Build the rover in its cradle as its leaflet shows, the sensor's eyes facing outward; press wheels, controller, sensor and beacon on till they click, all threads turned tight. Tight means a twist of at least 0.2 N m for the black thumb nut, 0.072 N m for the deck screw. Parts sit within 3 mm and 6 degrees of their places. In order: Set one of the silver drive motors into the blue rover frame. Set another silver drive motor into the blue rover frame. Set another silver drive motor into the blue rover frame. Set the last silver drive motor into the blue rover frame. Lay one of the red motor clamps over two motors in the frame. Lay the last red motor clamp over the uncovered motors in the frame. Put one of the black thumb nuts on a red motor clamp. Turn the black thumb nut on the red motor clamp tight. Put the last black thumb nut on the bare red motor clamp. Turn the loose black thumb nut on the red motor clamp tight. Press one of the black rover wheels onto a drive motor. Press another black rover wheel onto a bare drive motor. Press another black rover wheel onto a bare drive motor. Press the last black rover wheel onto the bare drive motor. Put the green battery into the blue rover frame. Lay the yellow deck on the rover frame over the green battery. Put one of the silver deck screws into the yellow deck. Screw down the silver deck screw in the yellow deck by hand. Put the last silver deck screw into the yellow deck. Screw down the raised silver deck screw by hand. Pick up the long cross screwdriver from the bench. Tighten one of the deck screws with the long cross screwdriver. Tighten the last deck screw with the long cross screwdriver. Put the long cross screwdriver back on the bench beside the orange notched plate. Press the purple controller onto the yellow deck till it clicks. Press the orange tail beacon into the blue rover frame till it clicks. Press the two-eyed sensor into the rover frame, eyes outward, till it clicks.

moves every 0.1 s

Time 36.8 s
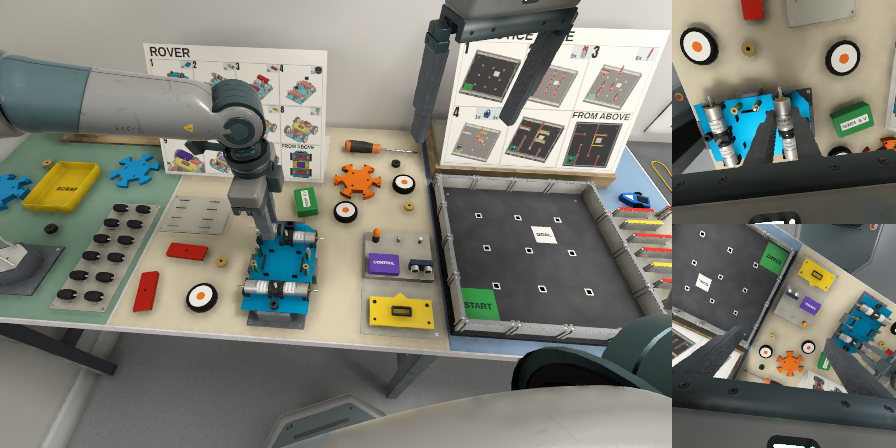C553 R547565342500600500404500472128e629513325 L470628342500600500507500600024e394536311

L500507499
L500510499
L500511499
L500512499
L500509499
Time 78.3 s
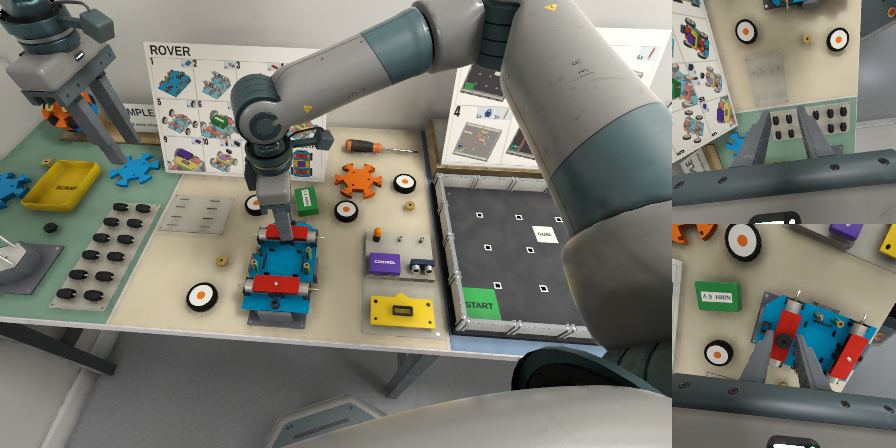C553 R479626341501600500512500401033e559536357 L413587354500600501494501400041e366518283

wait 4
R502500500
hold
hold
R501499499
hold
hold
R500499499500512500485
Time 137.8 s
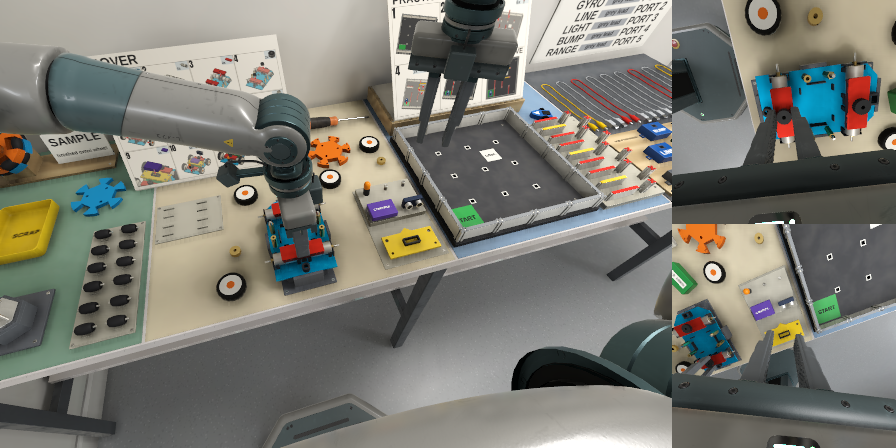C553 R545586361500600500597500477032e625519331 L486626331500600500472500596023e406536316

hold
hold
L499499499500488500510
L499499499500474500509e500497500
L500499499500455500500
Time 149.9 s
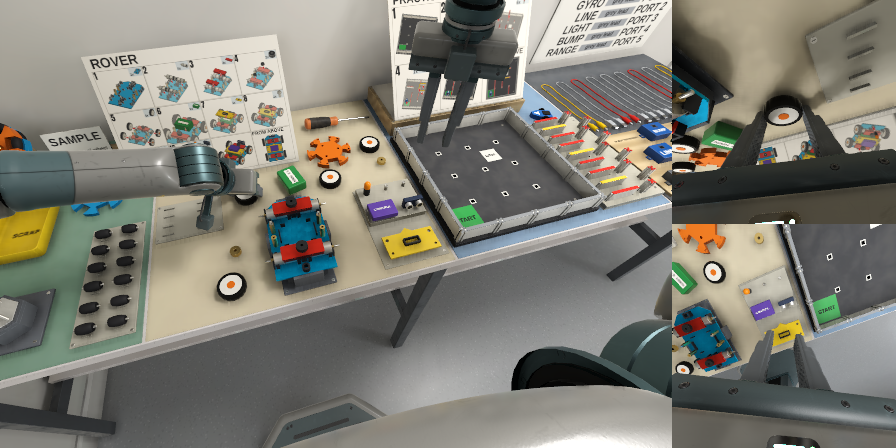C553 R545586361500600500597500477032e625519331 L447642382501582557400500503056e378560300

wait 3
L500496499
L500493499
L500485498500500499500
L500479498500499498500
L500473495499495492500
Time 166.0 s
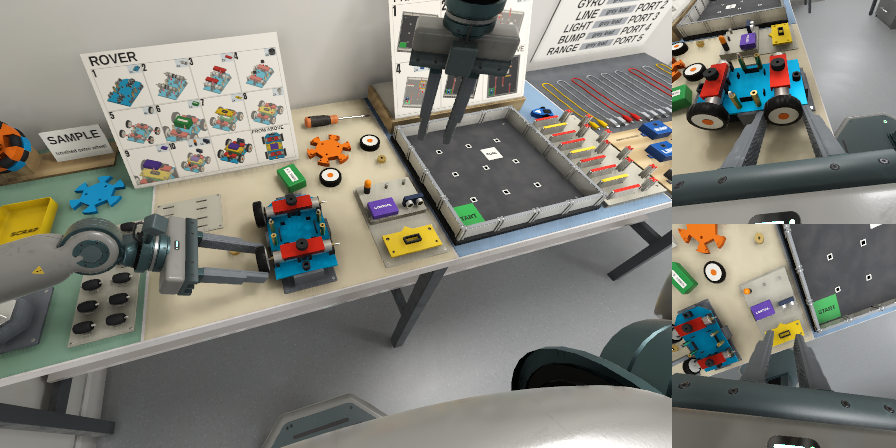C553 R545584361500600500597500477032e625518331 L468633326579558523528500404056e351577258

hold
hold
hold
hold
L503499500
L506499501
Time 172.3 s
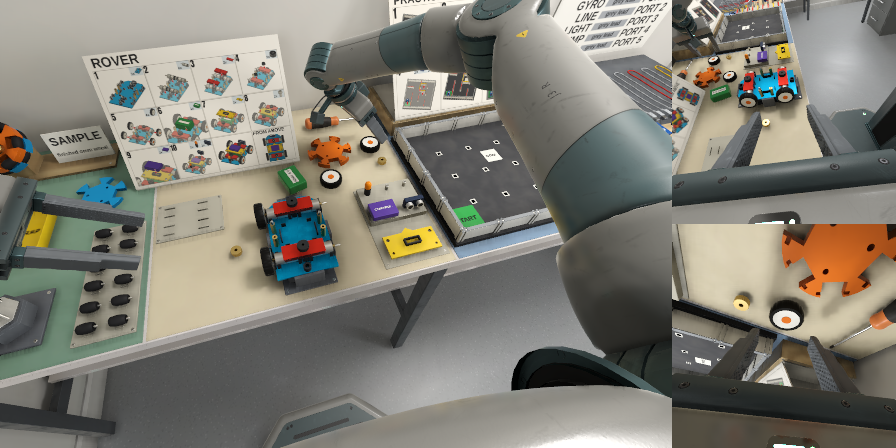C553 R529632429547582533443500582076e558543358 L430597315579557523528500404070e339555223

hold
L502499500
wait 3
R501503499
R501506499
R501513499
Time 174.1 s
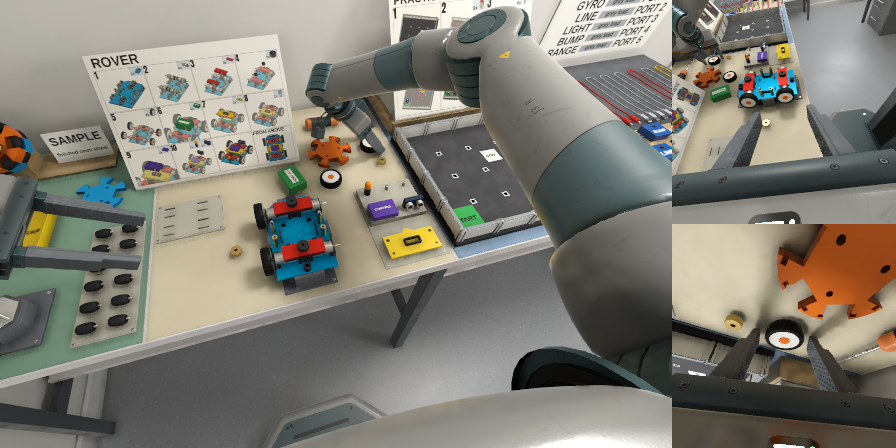C553 R529642429547582532443500582059e556549358 L430597315579557523528500404070e339555223

R501499499500500500460
R501499499500500500490
R501499499500500500490
R501499499500500500490
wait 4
R501497499
R501493499
R501486499
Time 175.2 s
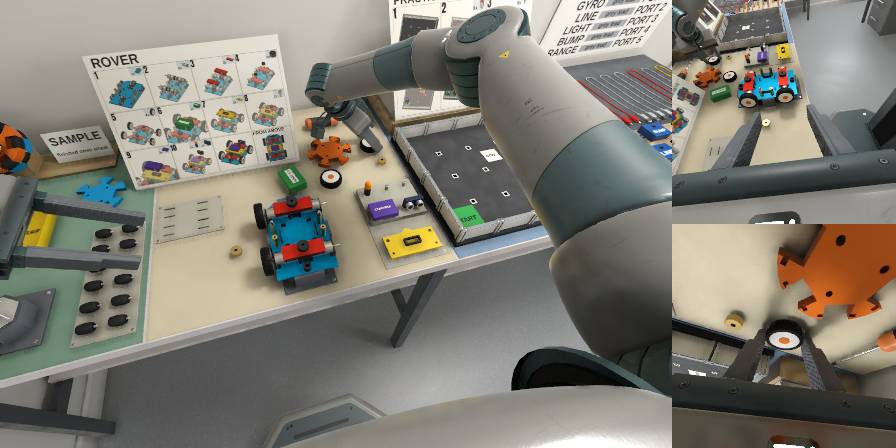C553 R529642429547582532443500582055e556549358 L430597315579557523528500404070e339555223

R501480498500500501500
R499475490499501505500
R497473479498501510500e527473499
R494475463495502518500
R491478448493503525500
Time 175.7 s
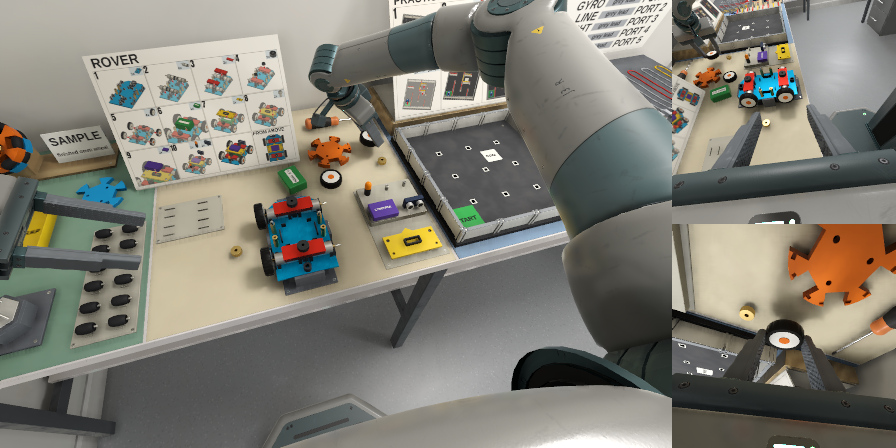C553 R528633424540586531444496583055e565540358 L430597315579557523528500404070e339555223

R488482437490504531500
R486483431489505534500
R485484428488505535500
R485484426487505535500 L501499499
R485486426485505534500
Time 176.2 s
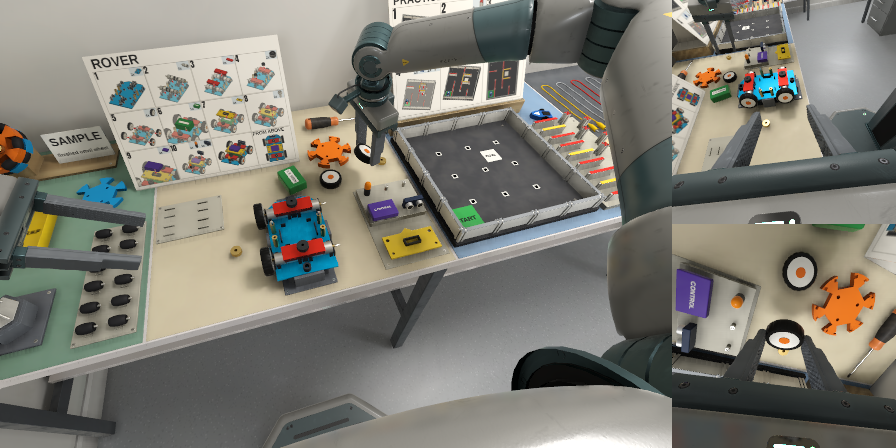C553 R522626398499599517454485587055e597537351 L430597315579557523528500404070e339556223

R485490426484505534500e567519470
R485496426484504534500
R485502426483504534500
R485507425482504534500
R486510426481504533500
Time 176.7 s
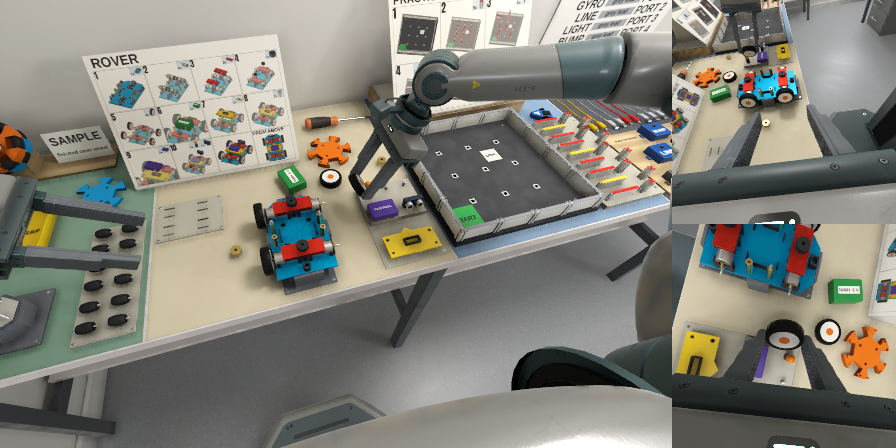C553 R516625368455589497466486593055e623546339 L430596315579557523528500404070e339555223

R486511427481503532500e543538463
R488511431481503531500
R490513442484502526500
R493516455487502520500
R496516472492501513500
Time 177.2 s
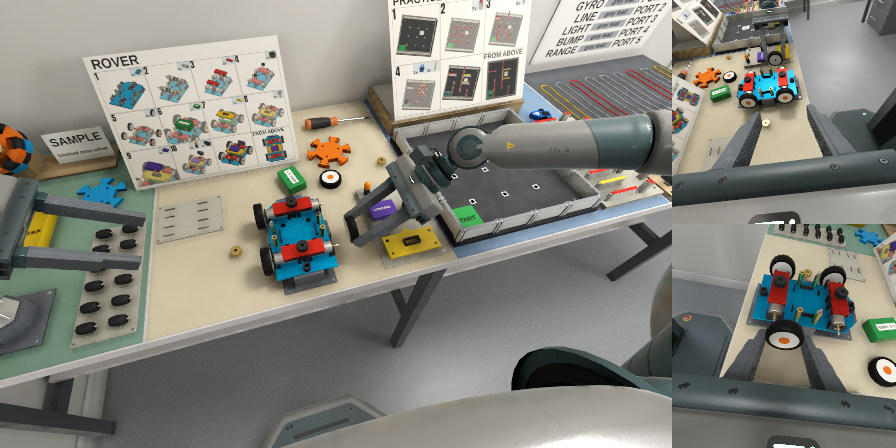C553 R511631342425563480472498596055e636562326 L429597315579557523528500404070e338556223

R498513485
R499508493
hold
R500501498
hold
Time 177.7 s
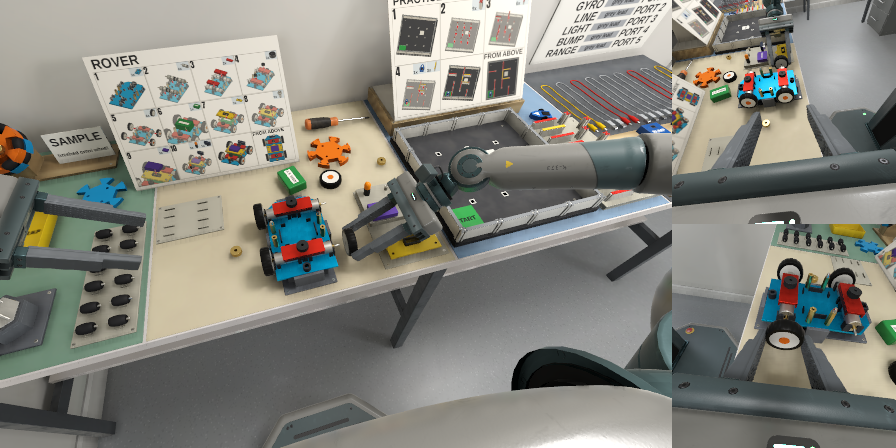C553 R510635338421557478473500596055e638566324 L430597315579557523528500404070e339556223

hold
R499499499
R497499498
R494499497500499501500
R491499496
R490499496
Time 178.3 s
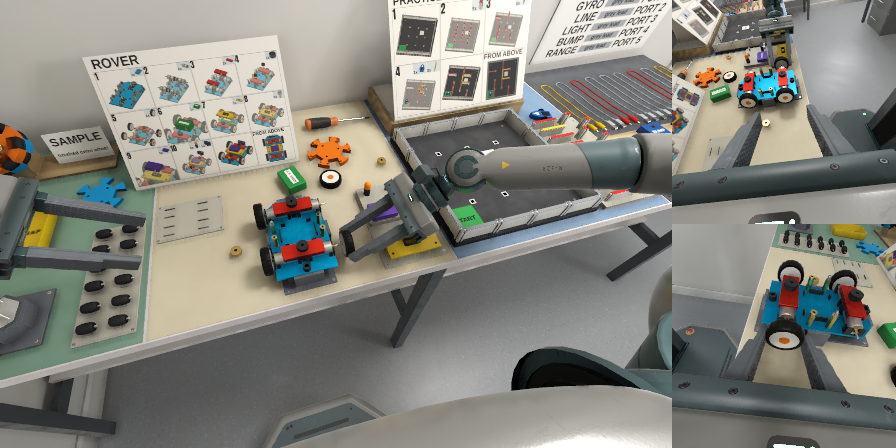C553 R508635338421557477472500596055e637567324 L430597315579557523528500404070e339556223

R489498496500500500500
R491498496
R493499497
hold
hold
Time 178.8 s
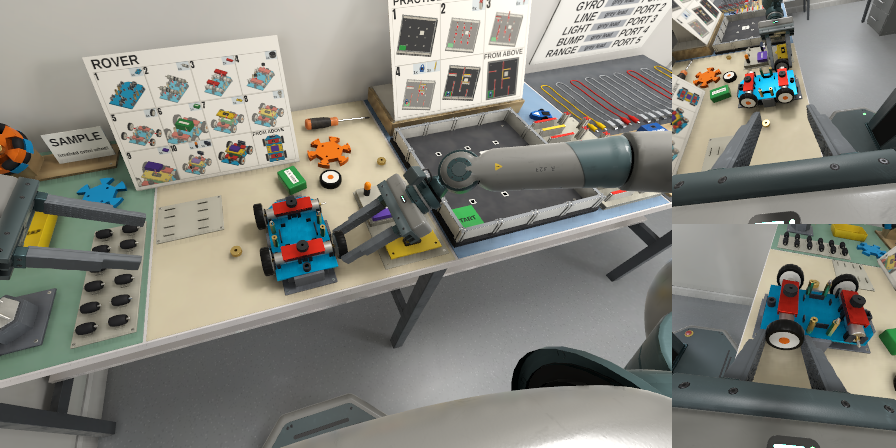C553 R505634337421557477472500596055e634567327 L430597315579557523528500404070e339556223

R500499499
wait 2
R498499498
R495499498
R491499496
R488499496
R485499495
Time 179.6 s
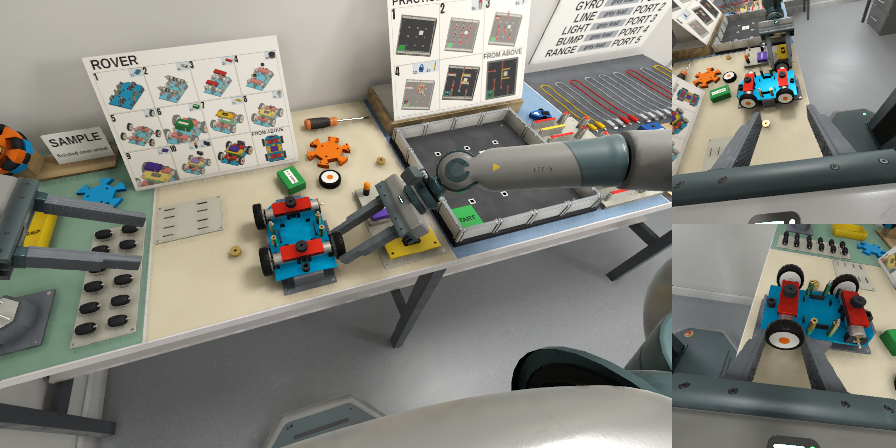C553 R504635336421557478472500596055e633567327 L429597315579557523528500404070e338556223

R484499495
R485499495
hold
L497500499500500500500
hold
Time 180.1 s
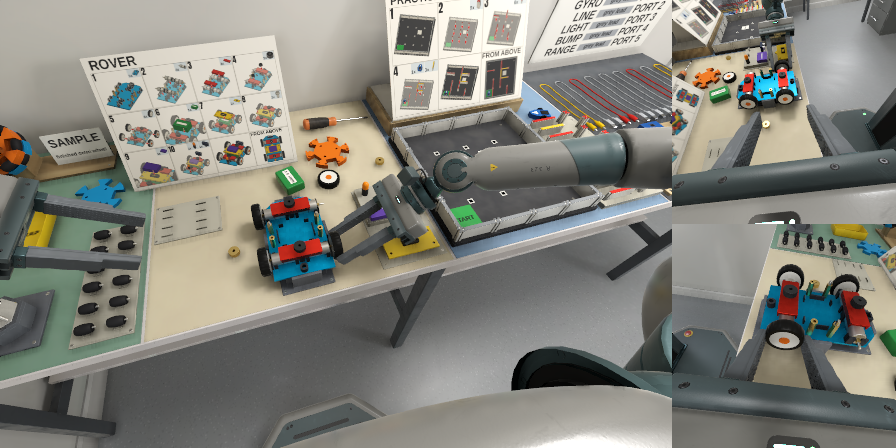C553 R503634336422558478472500596055e631566328 L429597315579557523528500404070e337556223

hold
R485499495
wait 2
R489499496
R493499497
R498499499
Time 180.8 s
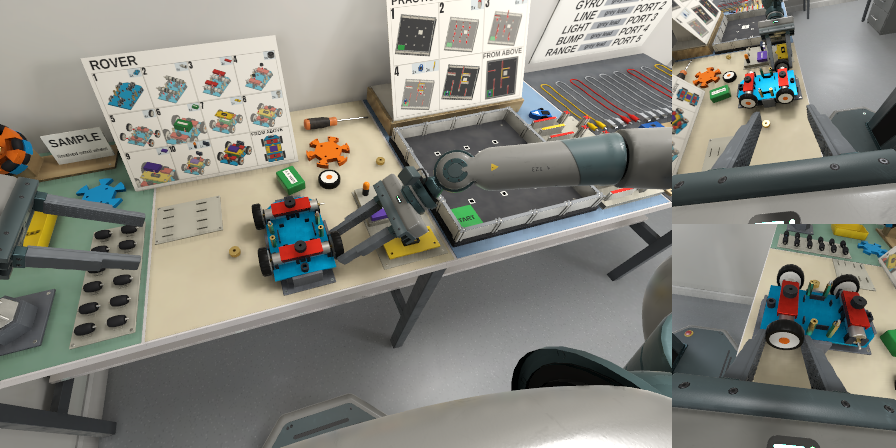C553 R503634336422558478472500596055e632566328 L429597315579558523528500404070e338556223

R502499500
R502499500
hold
L501499499
hold
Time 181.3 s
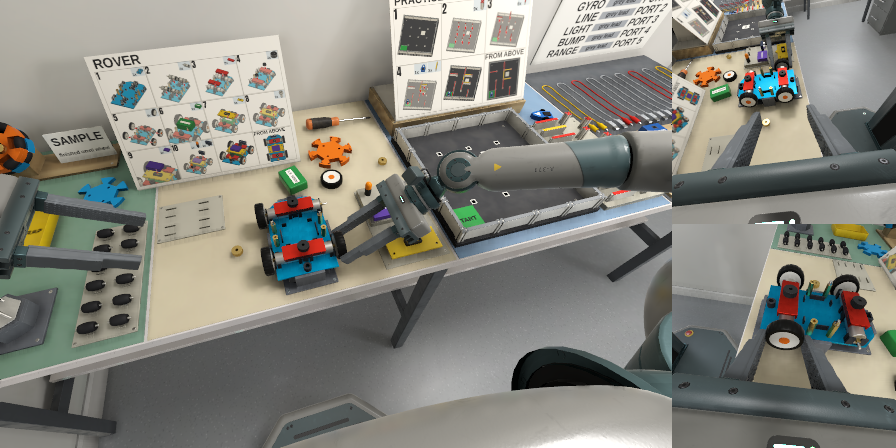C553 R505634337421558477472500596055e634567327 L430597315579557523528500404070e339556224

hold
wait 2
R501499499
R500499499 L501499499
hold
R500499499500500501515
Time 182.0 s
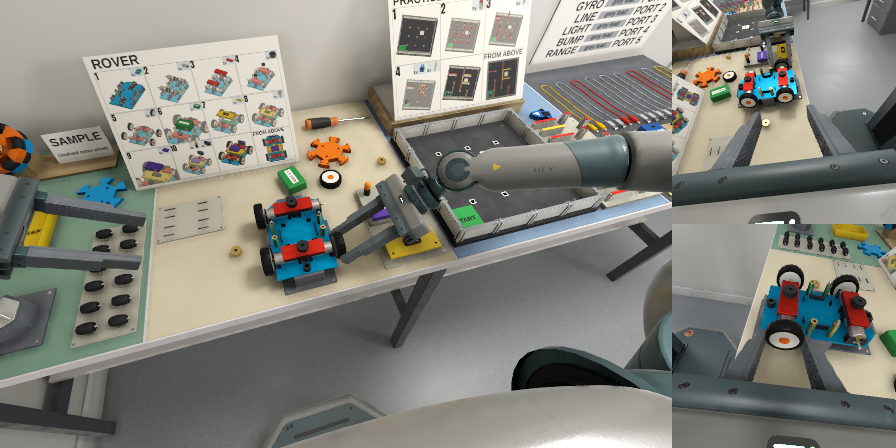C553 R504634337421557477472500596055e634567327 L430597315579557523528500404070e339556223

hold
hold
hold
hold
R502498500
R505496500
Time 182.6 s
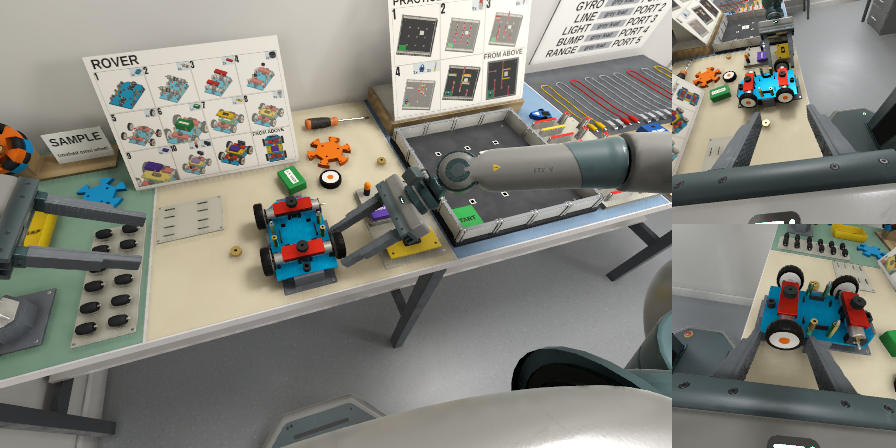C553 R504634337421557477472499596070e634567327 L430597315579557523528500404070e339556223

R510492502
R514488503e508490494
R516482505502500500500e509486493
R514477508505498499500e509485494
R508473515514494499500e506483498
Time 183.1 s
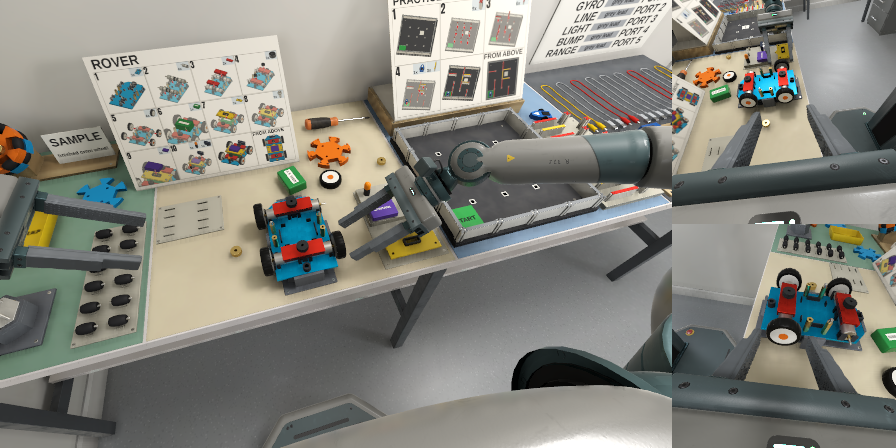C553 R509629338421557478472498596070e638563324 L430597315579557523528500404070e339556223

R501473524525490498506e498484505
R494480534537485496500e491482513
R490489543546480494500
R488499548551476491500
R488505551553474488500
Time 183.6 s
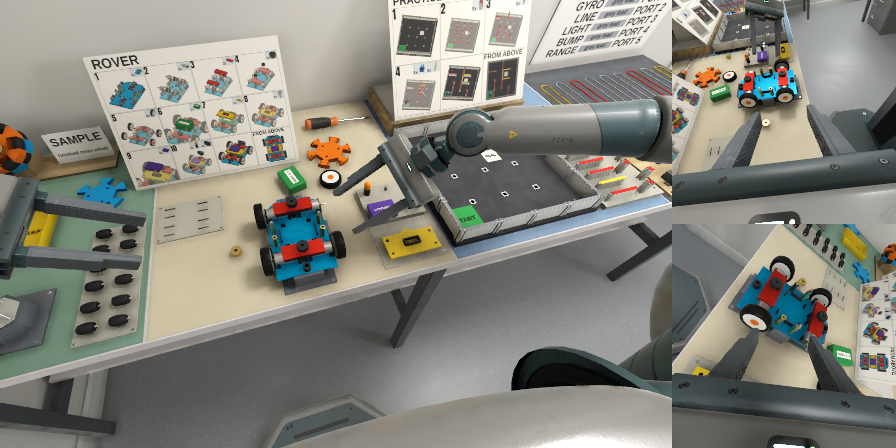C553 R508623352428569493451456575076e634557329 L430597315579557523528500404070e339556224

R488509552552473485500
R488509552550471482500e467490529
R489510552548470479500e462489530
R489509551546469476500e460487530
R490510551544468473500e455488530
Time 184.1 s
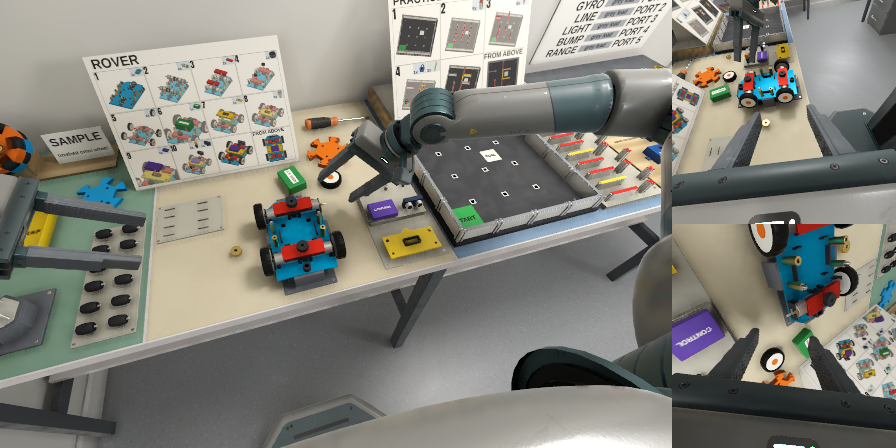C553 R503627373444580520419442508076e621553340 L430597315579557523528500404070e339556223

R490510550542468471500e452489529
R491511548538469470500e451488527
R491511544533471471500e453487524
R493508535525478475500
R496506524518484482500
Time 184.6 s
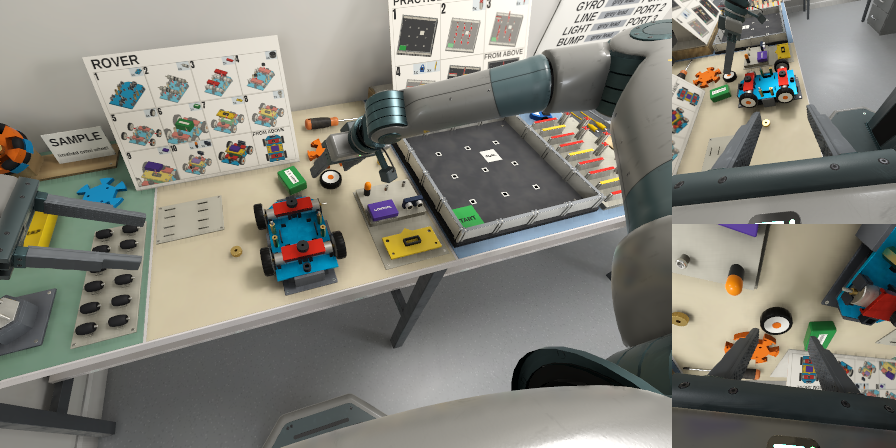C553 R498632392463583542414487450076e603548350 L430597315579557523528500404070e339556223

R499503513510492489500
R501501505505496495500
R501500501
hold
hold
hold
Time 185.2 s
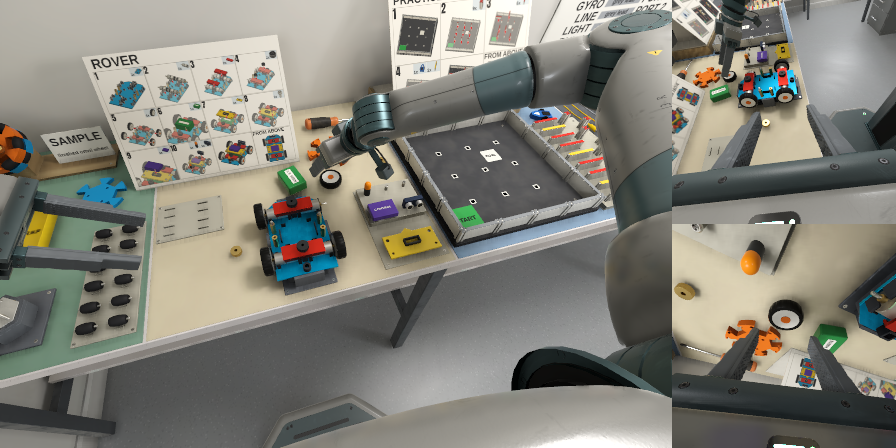C553 R498633396467582547418500443076e598547352 L430597315579557523528500404070e339555223

R501502499
R501506499
R502512499
R502517499
R502519499
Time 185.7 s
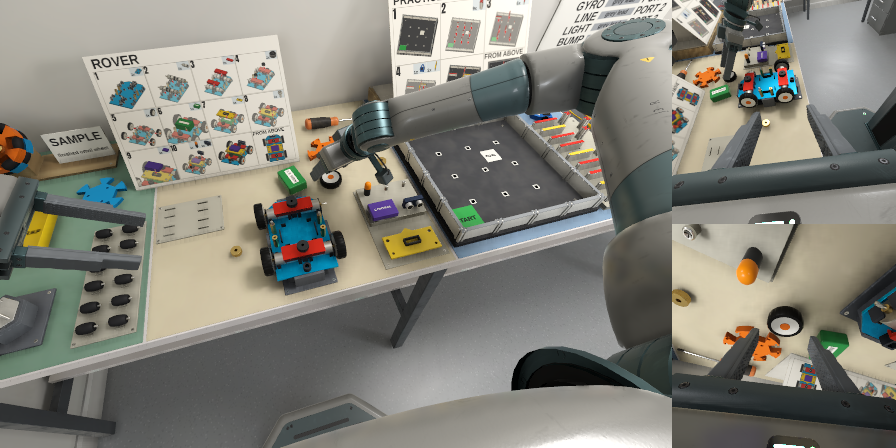C553 R498637396467582547418500443076e598549352 L430597315579557523528500404070e339555223

R501519499
R501516499
R501511499
hold
hold
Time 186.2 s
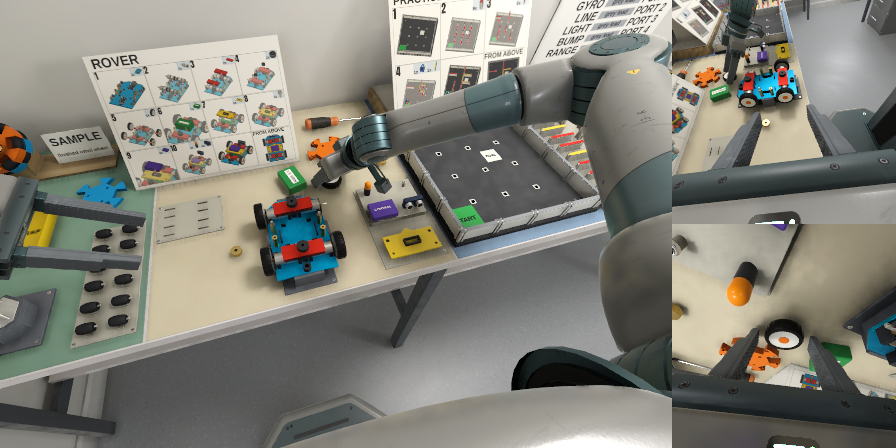C553 R498642395467582547418500443076e598554352 L430597315579557523528500404070e339555223

hold
R501499500500500500460
R501499500500500500460
R501499500500500500460
R500499499500500500490
R500499499500500500490
R500499499500500500490
hold
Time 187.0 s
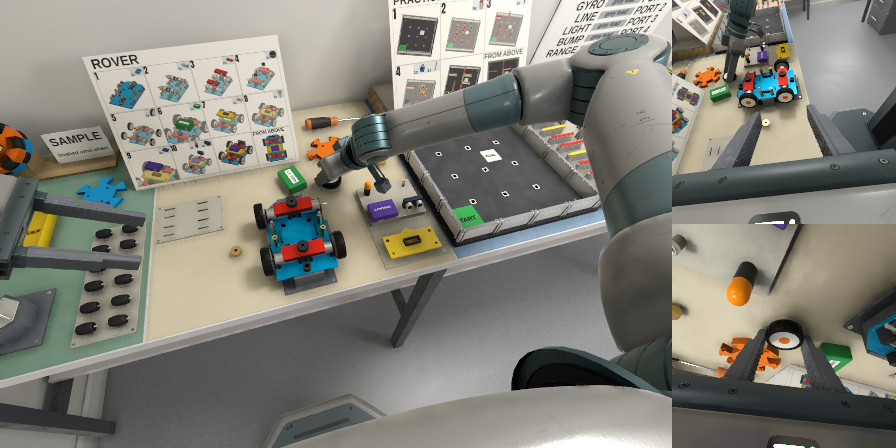C553 R498642396468582547418500443055e597554352 L430597315579557523528500404070e339555223

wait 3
R501497500
R501493500
R501486499500501501500
R501479498499502502500
R502474495495505506500
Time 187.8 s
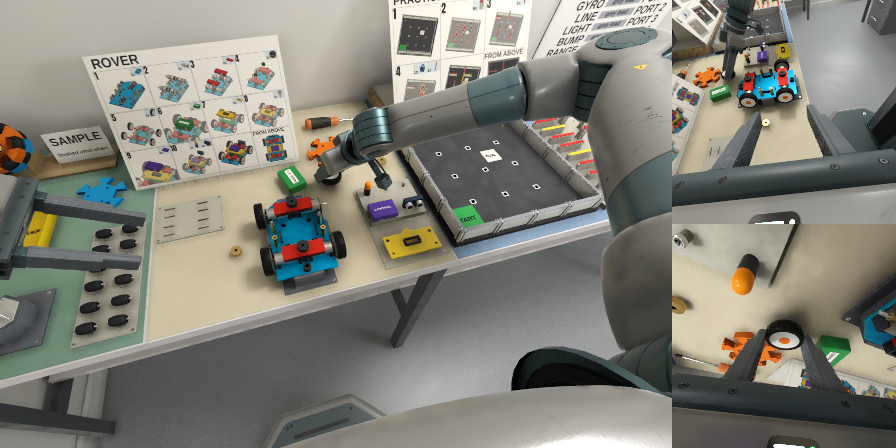C553 R498638395467582547417498445055e598552351 L430597315579557523528500404070e339555223

R502472491490510512500
R503476485481518520500
R504481480473525526500e530504486
R504487476467529530500e534508483
R504489474463531530500
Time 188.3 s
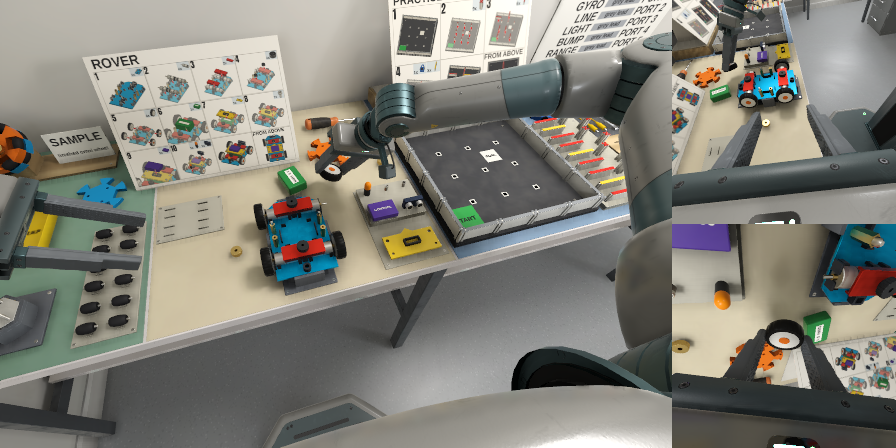C553 R499630389454583532411459478055e608551347 L430597315579557523528500404070e339556223

R504492473459532529500
R504493473457532527500
R504495474454531524500
R505497474453530521500
R505499473450529518500
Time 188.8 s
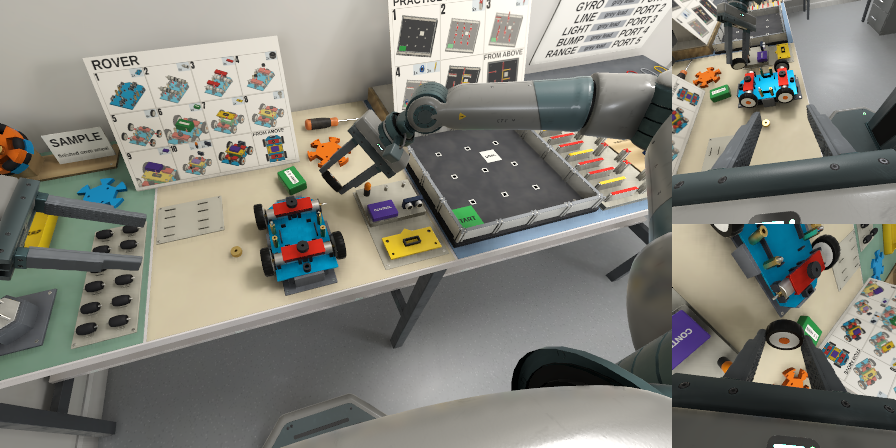C553 R501629378435575507436440548055e620557340 L430597315579557523528500404070e339556223

R505501473449528515500
R505502473448526512500
R505503474449524509500e505520493
R505507477455519507500e502519495
R504510482464515505500
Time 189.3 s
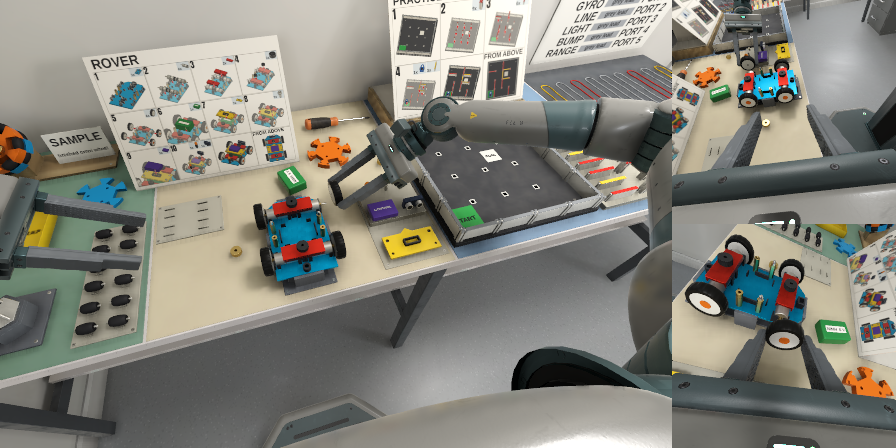C553 R503631368423561483467485593055e624565336 L430597315579557523528500404070e339555223

R503512488476509503500
R501510493
R500507497
hold
hold
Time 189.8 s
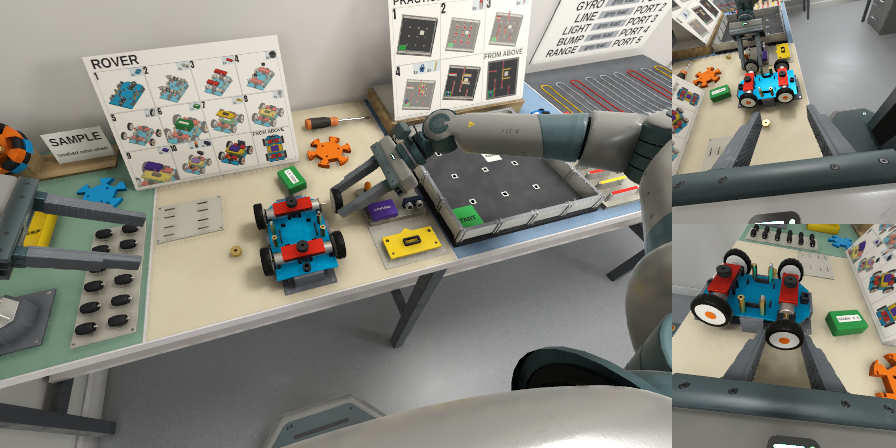C553 R503634366421557478473500596055e624569335 L430597315579557523528500404070e339556223

R501499499500500500500
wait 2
R499499498
R497498498
R494498497
R492498497
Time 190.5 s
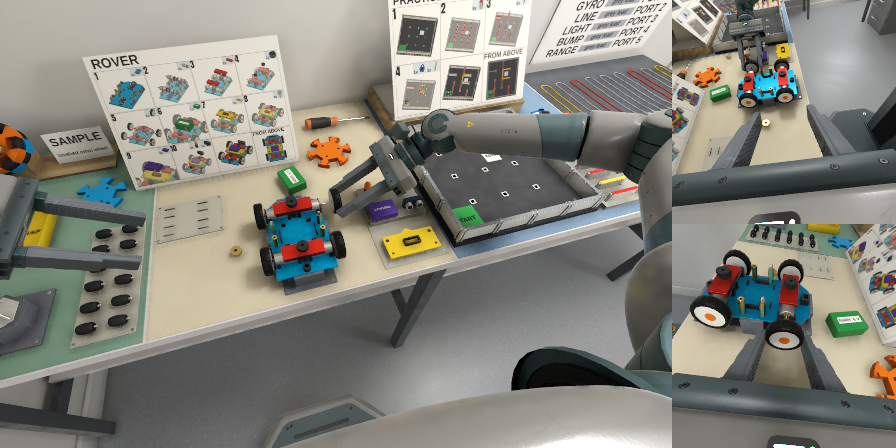C553 R502634366421557478473500596055e623569335 L430597315579557523528500404070e339556223

R491499496
R491499496
R491499497
R492499497
R493499497
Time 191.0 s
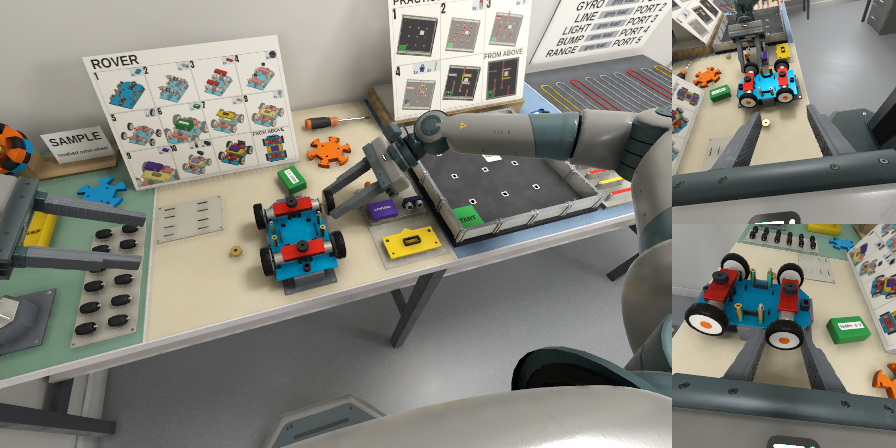C553 R499634365421557478473500596055e621569337 L430597315579557523528500404070e339556223

hold
R497499498
hold
hold
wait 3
R498499499
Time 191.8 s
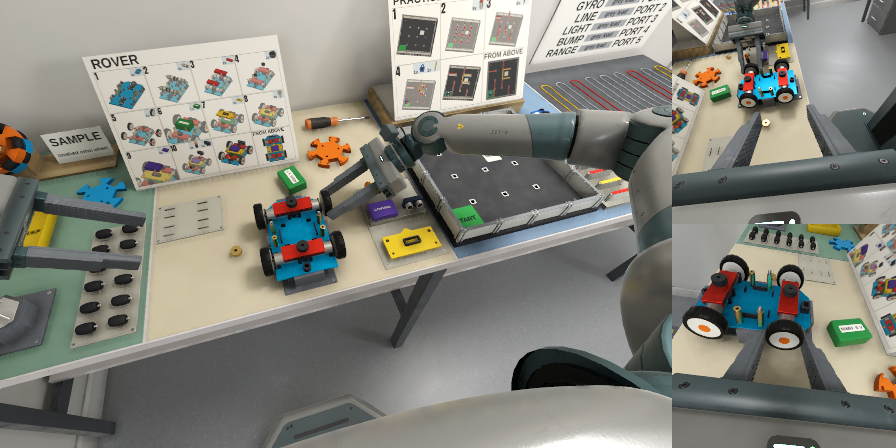C553 R497634364421557478473500596055e620569337 L430597315579557523528500404070e339556223

R495499498
R491499497
R488499495
R486499494
R485499493
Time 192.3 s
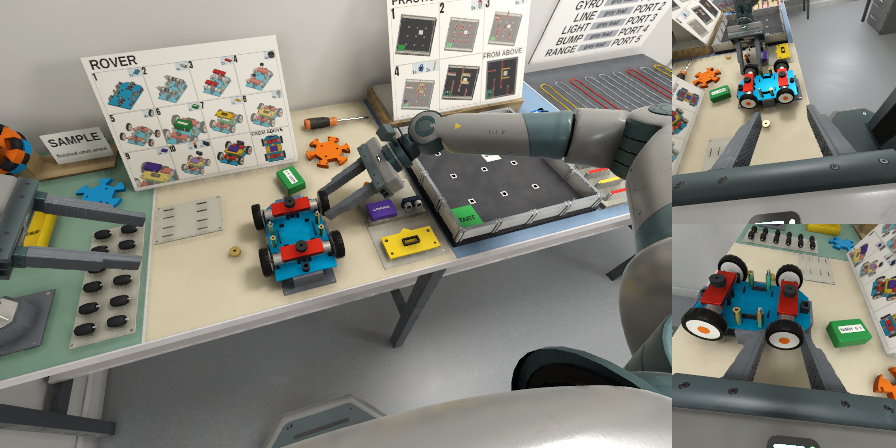C553 R496634364421557478473500596055e619569338 L429597315579558523528500404070e338556223

R485499493
hold
hold
hold
R490499495
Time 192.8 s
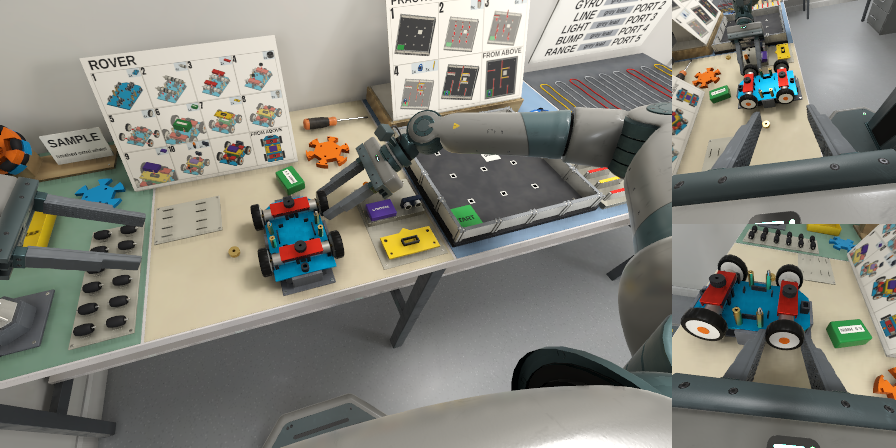C553 R495634364421558478473500596055e618569338 L429597315578558523528500404070e337556223

R494499496
R499499497
R503499498
R503499498
hold
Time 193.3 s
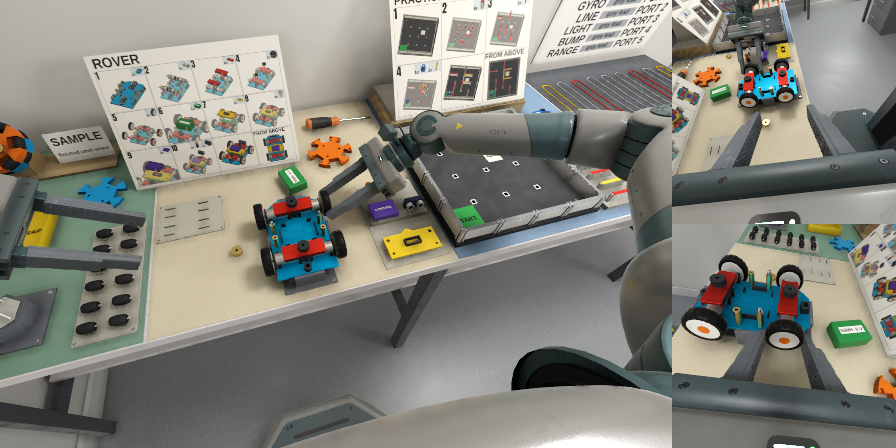C553 R497634364421557478473500596055e620570337 L430597315579557523528500404070e339555223

hold
hold
hold
hold
hold
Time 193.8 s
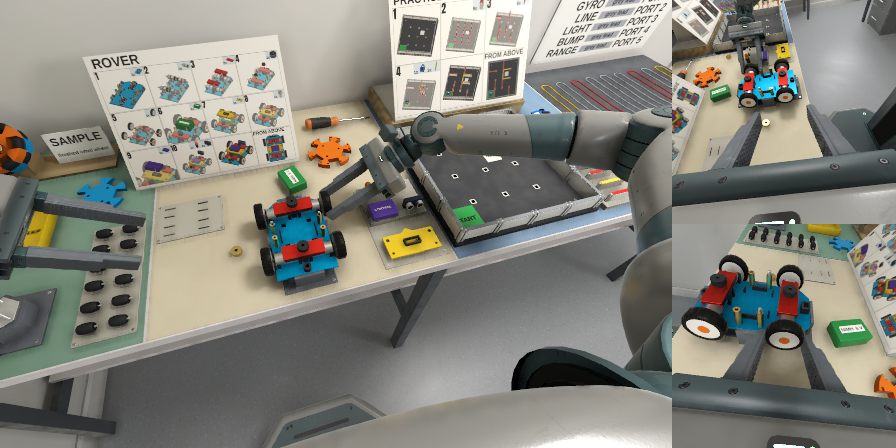C553 R497634364421557478473500596055e620570337 L430597315579557523528500404070e339555223

R500498499
R499498499
hold
R499499499500500500515
hold
hold
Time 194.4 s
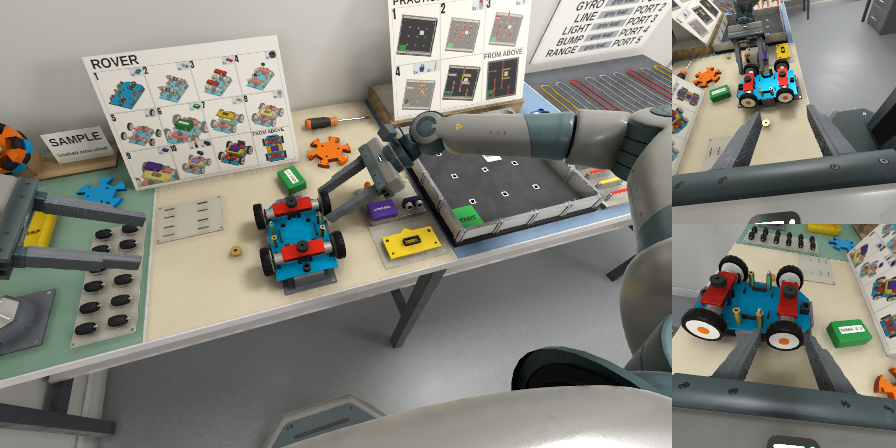C553 R497634364421557478473500596070e620570338 L430597315579557523528500404070e339556223

hold
R501499499
R503497500
R505495500
R510492502
R514489503
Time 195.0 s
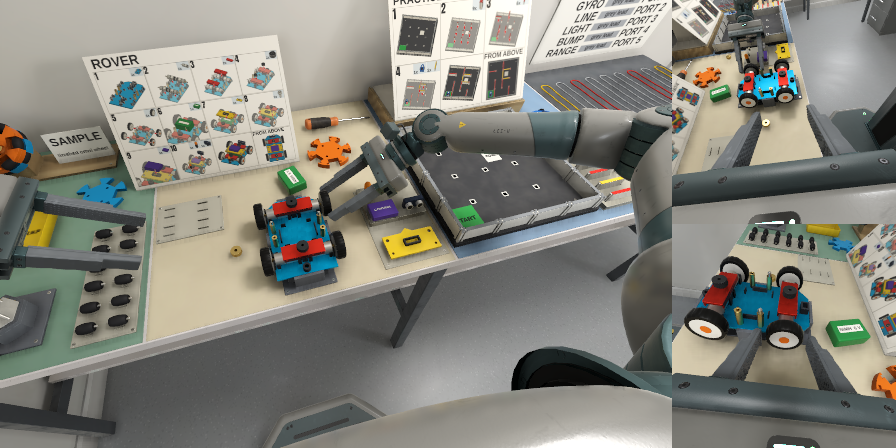C553 R498633365421557478473500596070e621569337 L430597315579557523528500404070e339556223

R515483504499501499500
R513478505498502497500
R504474508495505492500e497471508
R494474512492510486497
R483480517487516478500
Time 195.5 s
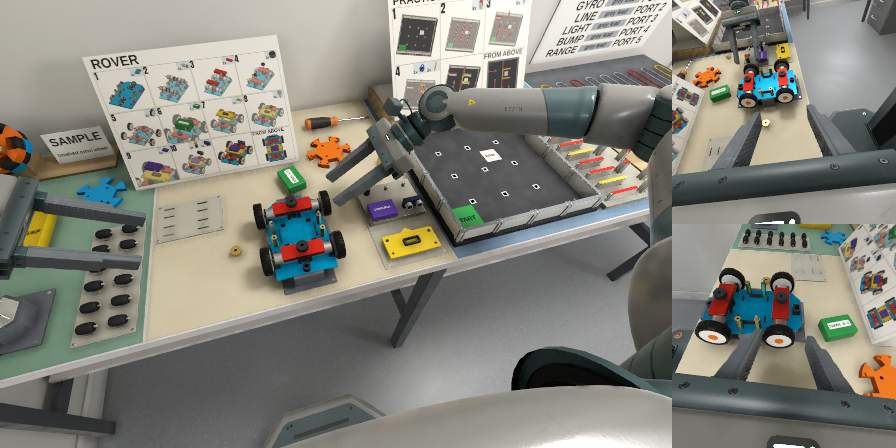C553 R500624368425564480481509598067e622561338 L430597315579557523528500404070e338555223

R475487522484522471500
R472496525484527467500
R471503527486531466500
R471509528488533466500
R471512528491535466500
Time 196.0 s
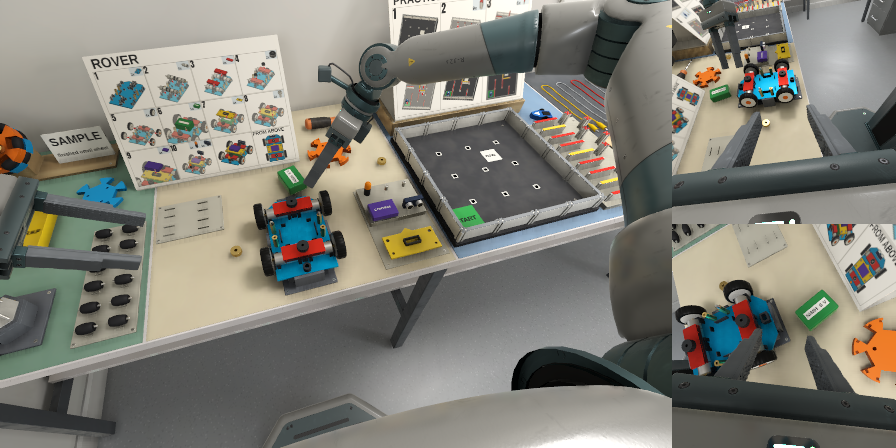C553 R489624378454588487527528592067e597539352 L430597315579557523528500404070e339555223

R471514528493537467500
R471514527496538468500
R473514526499537470500e396478504
R475512523502534473500
R481509518503527479500e423502497
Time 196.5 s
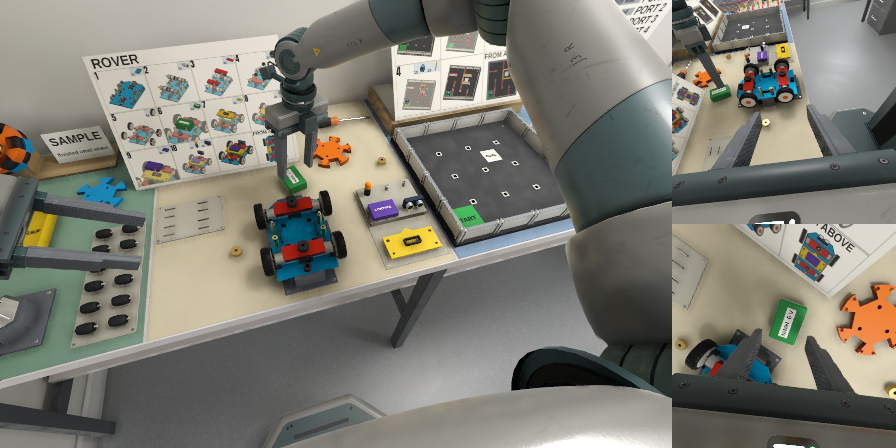C553 R478631389491600497576509564067e557527356 L430597315579557523528500404070e339555223

R486506512503519486500e449510497
R494503506502511492500e473513499
Re488508499
hold
hold
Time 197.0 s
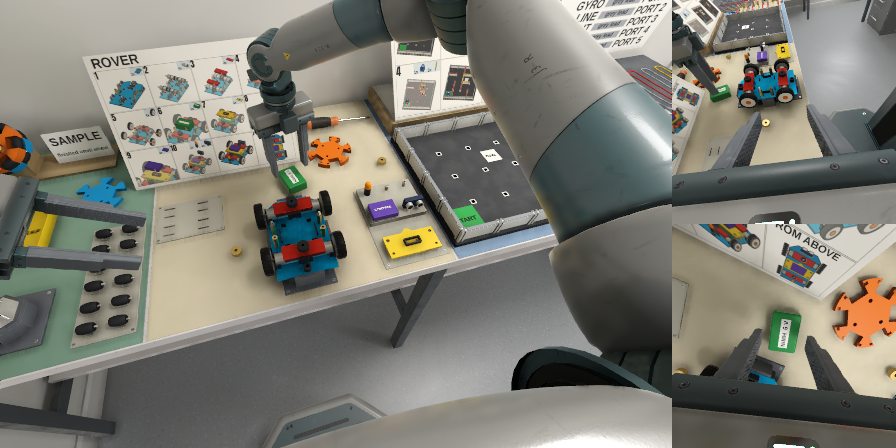C553 R475632392500600500585500553067e544529355 L430597315579557523528500404070e339555223

R500499499
hold
R501501500
R501504499
R502509499
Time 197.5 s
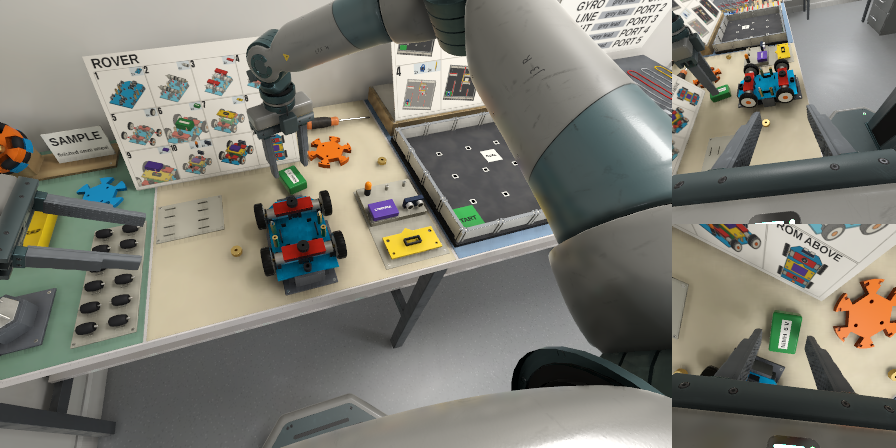C553 R475633392500600500584500554067e544530355 L430597315579557523528500404070e339555223

R502516499501500501500
R502520499
R502521499
R501518499
R501514500
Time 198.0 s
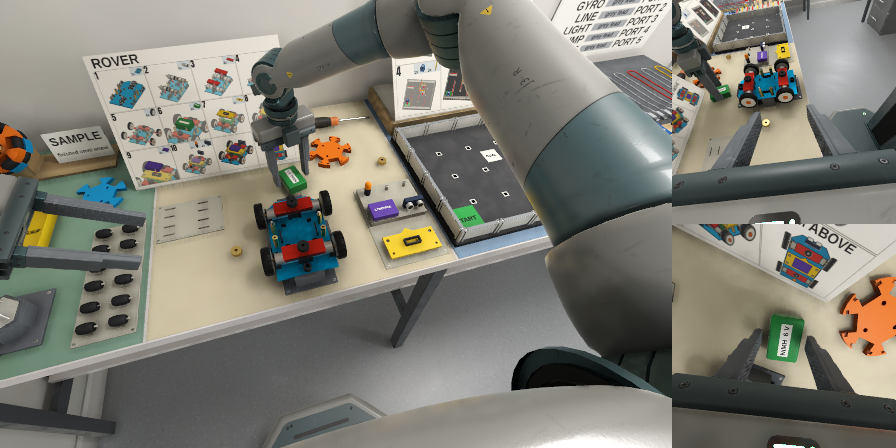C553 R475640391500600500584500554067e543534356 L430597315579557523528500404070e339555223

R501508500
hold
hold
hold
R501500499500500500460
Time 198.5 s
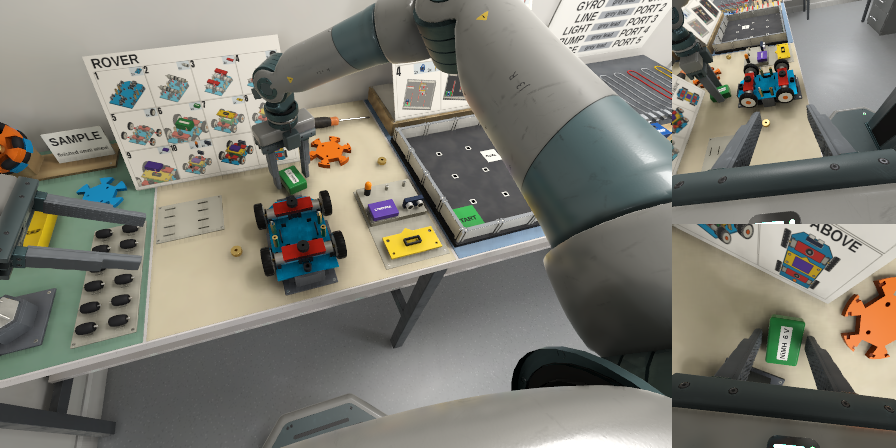C553 R475642392500600500584500554065e543536356 L430597315579557523528500404070e339555223

R501500499500500500460
R501499499500500500460
R501499499500500500490
R501499499500500500490
R501499499500500500490
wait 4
R501497499
R502493499
R502485499
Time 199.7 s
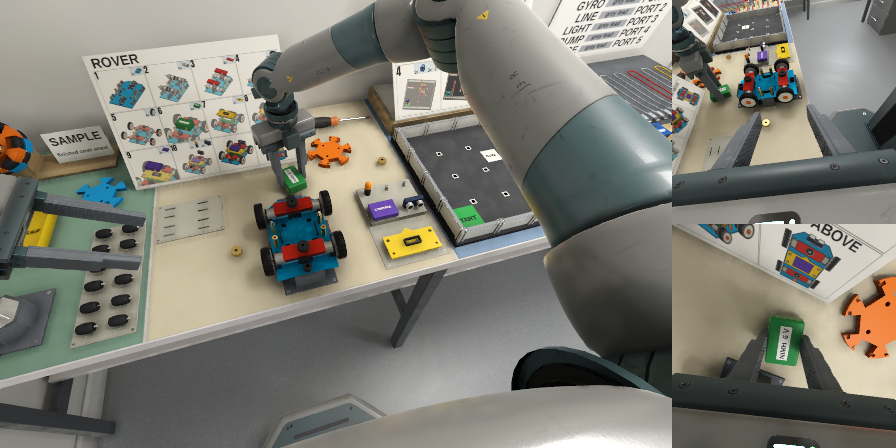C553 R475641391500600500584500554049e543535356 L430597315579557523528500404070e339555223

R502476497500498500500
R503466489500492500500
R504458479500484500500
R507455463500472500500
R511456449500460500500e525464495
